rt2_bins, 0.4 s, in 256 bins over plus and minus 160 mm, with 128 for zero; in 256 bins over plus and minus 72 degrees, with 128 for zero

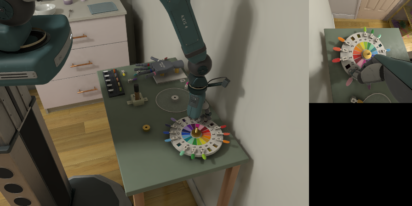R 590 51 850, 38 46 -80, -51 -61 -60, 0, tips 46 48 118, 21 48 122, 5 34 82. Base. Camera 393 -664 1517, 2 77 -64, 100 -4 -2

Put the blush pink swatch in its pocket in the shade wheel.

0 129 128 124 128 128 128 255 128 128 128 128 128 128 128 128 128 128 128 128
